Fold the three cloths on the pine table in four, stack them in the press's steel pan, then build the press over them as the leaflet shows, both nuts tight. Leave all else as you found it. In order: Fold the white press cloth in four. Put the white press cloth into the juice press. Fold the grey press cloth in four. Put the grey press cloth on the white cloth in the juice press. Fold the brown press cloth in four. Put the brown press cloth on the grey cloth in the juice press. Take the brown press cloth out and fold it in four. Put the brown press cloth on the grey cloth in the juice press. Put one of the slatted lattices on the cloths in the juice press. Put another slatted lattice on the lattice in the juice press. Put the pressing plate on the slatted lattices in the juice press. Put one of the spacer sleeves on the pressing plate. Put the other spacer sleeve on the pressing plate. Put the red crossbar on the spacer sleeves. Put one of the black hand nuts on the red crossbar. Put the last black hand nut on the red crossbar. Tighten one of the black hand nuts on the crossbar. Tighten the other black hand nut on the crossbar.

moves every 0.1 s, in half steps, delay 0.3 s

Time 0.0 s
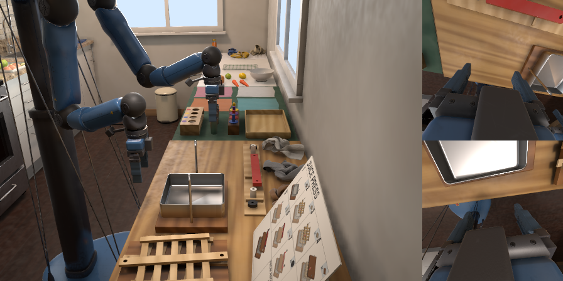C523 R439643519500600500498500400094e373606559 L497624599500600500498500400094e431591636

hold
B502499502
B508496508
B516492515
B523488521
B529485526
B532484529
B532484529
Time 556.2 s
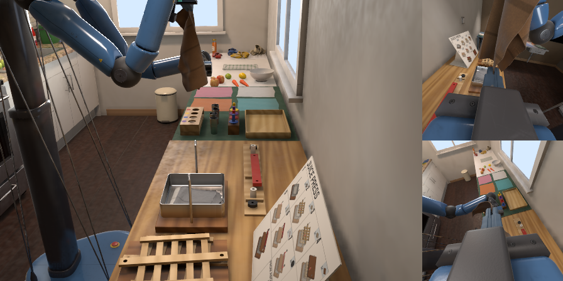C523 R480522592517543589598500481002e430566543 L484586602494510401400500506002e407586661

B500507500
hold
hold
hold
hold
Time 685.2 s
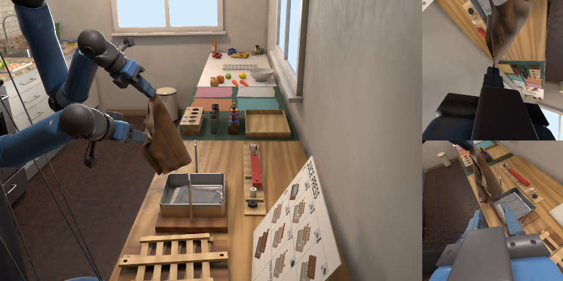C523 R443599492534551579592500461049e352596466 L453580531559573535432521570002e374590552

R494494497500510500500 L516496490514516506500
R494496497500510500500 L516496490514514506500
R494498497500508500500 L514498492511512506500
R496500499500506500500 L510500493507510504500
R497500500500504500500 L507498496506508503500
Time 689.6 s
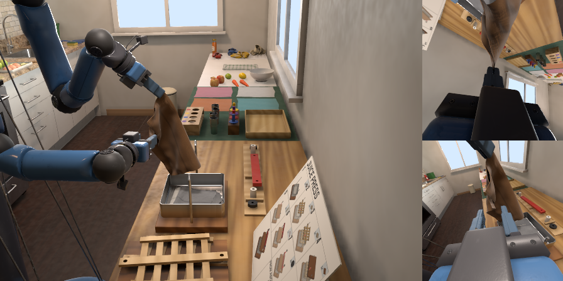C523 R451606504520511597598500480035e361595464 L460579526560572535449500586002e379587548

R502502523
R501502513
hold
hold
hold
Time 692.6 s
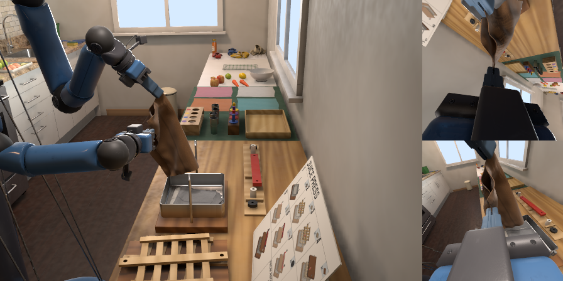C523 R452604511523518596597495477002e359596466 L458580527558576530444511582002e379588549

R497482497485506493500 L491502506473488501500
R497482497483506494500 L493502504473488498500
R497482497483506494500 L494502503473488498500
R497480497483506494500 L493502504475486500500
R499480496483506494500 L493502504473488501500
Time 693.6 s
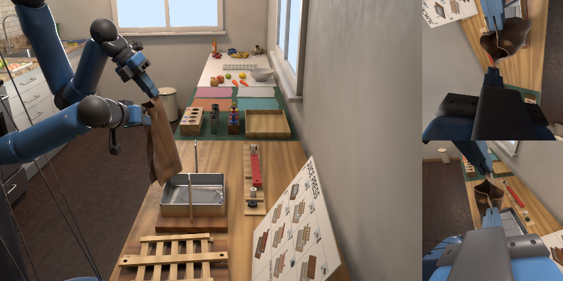C523 R450594509537544582592475471002e354596467 L454581529555583501428547551002e376591558

R499480496483506494500 L493500504472488499500
R499480496483506494500 L494500506472488499500
R499480496483506494500 L494500506475488500500
R497480494483506494500 L493500504475488500500
R496480496482506493500 L493500504472488499500
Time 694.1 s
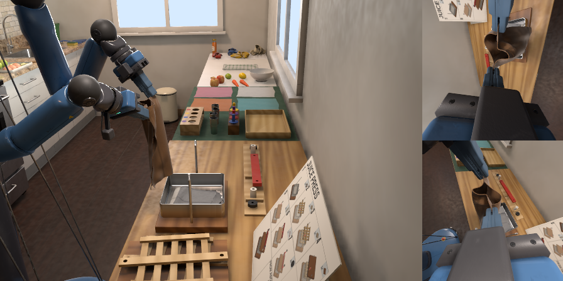C523 R450589508545553571589465470002e353596467 L452581530557581486424558529002e372593564

R496480496483506494500 L494500503473488498500
R499482496486506494500 L496500504477488500500
R499484496486504494500 L496500504480490500500
R500488497490504496500 L497500503483492500500
R499490499493502498500 L497500503489494500500
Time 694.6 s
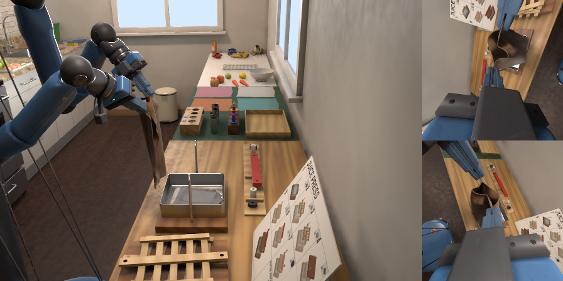C523 R449583507553562558584454471002e355596468 L451582531560575472422563502002e363595570

R499494499496502499500 L499498501494498500500
hold
hold
hold
hold
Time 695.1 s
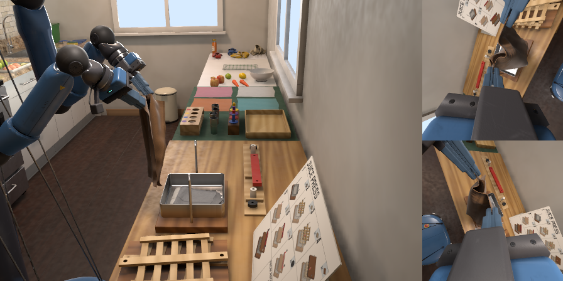C523 R449580506557564552582450473002e357596468 L450581532562571467423563490002e360596571

hold
hold
hold
B500502500
B501508500
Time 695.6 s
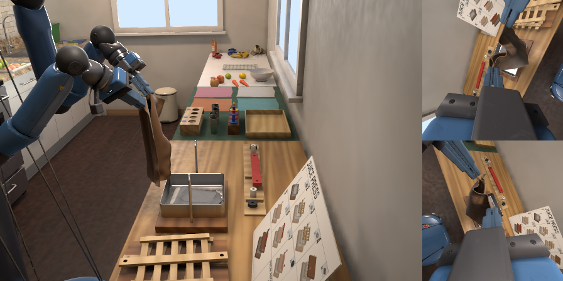C523 R449580506557564552582450472002e356596468 L450581532562571467423563490002e360596571

B502517500
B504525500
B505533500
B505540500
B505546500
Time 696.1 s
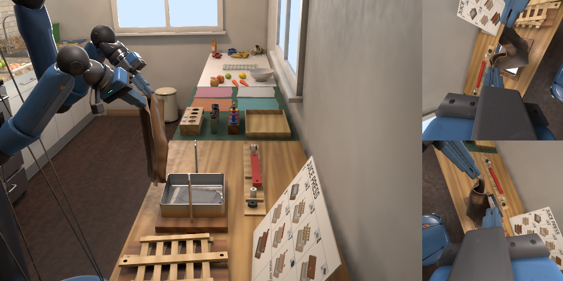C523 R449580508557564552582450472002e357596472 L450581534562571468423563491002e361596575

B507551500
B508556500
B507559500
B507560500
B508561500
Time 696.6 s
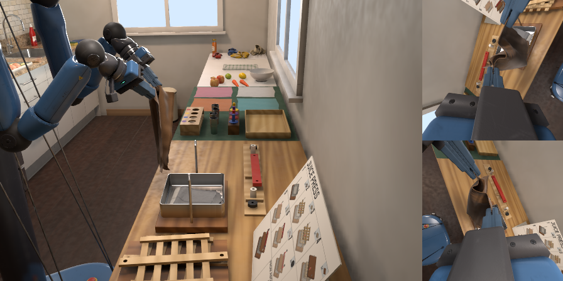C523 R453580536557564552582450472002e361596501 L454581562562571467423563491002e365596604

L499500501 B508561500
B508560501
B508557501
B507553500
B506548500
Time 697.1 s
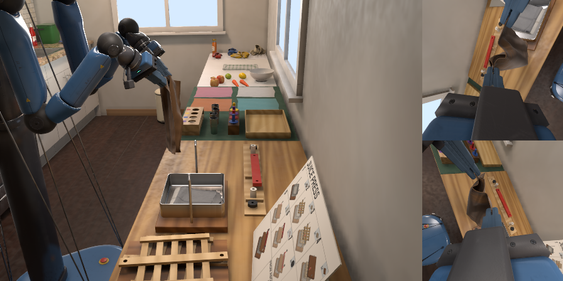C523 R458580567557564552582450472002e365596528 L459582593562571467423563490002e369596632

B505542500
B505536500
B504529500
B503521500
B501513500
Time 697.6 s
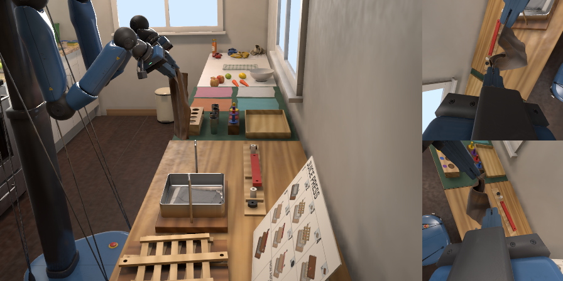C523 R462580596557564552582450473002e369596557 L463582622562571467423563490002e373596660

hold
hold
B500500500
hold
hold
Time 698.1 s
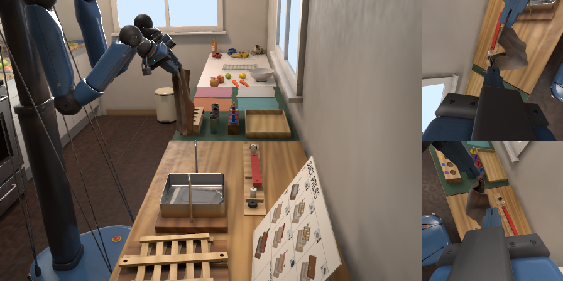C523 R463580606557564552582450473002e371596567 L464582632562571467423563490002e374596670

hold
hold
hold
hold
hold
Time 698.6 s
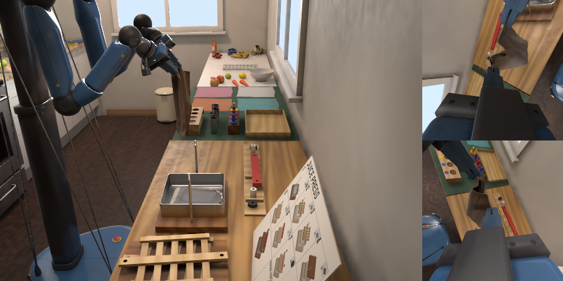C523 R463580605557564552582450473002e371596567 L464582631562571467423563490002e374596670

hold
hold
hold
hold
hold
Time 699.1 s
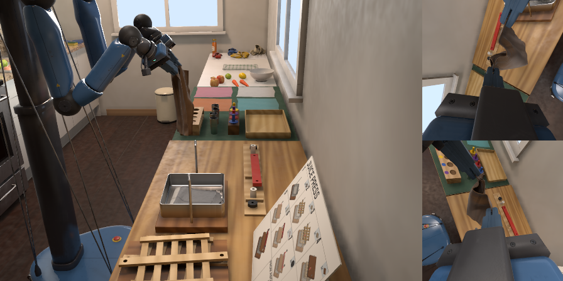C523 R463580605557564552582450473002e371596567 L464582631562571467423563490002e374596670

hold
hold
hold
hold
hold
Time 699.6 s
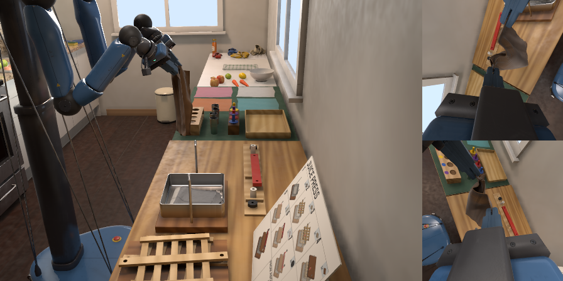C523 R463580605557564552582450473002e371596567 L464582631562571467423563490002e374596670

hold
hold
hold
hold
hold
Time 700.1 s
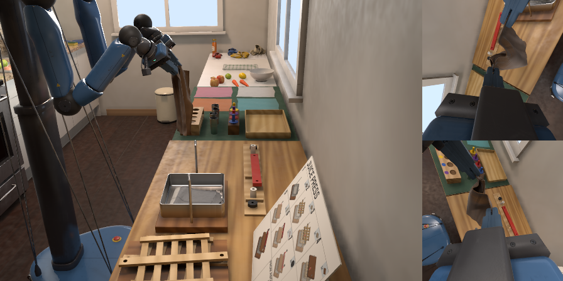C523 R463580605557564552582450473002e371596567 L464582631562571467423563490002e374596670

hold
hold
hold
hold
hold
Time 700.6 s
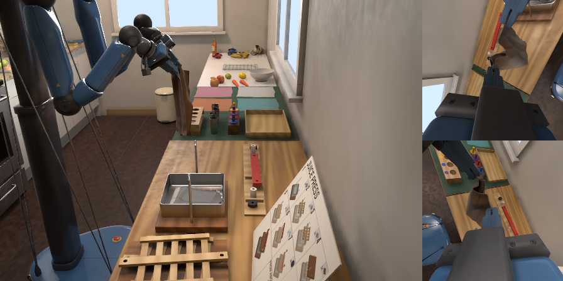C523 R463580605557564552582450473002e371596567 L464582631562571467423563490002e374596670

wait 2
R504496501501506501500 L503502500496500501500
R510492502503514503500 L504504499493500504500
R514488503504522504500 L509504497490502507500
R520486503504526507500 L511506497487502507500
R521486505506528509500 L511506497484500507500
R521486502507530507500 L511506497483500508500
R521486502507532507500 L513506496481502510500
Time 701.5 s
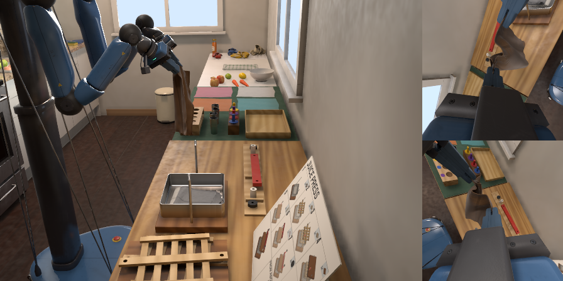C523 R465579605560564547580452463002e373596568 L465582631560571463421560488002e375595670

R520484503506532509500 L511506497484502510500
R520486503506532509500 L510506496484500510500
R518488502506532509500 L510506496483500508500
R518488502506532509500 L510506496483502508500
R518486502507532507500 L510504496484502510500
